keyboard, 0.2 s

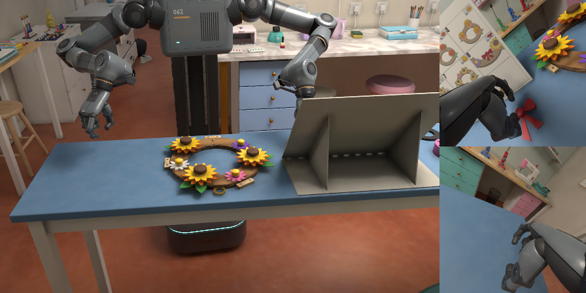R -384 519 1005, 1 100 -1, -43 -1 -90, 26, tips 17 17 107, 27 76 109, 6 43 75, -13 40 67. L 258 569 1039, 0 100 -1, -8 1 100, 13, tips 17 -26 108, 26 -66 109, 6 -44 75, -13 -40 66. Base. Camera 603, -1 49 87, 100 2 0

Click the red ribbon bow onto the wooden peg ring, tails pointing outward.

L> f8 x1
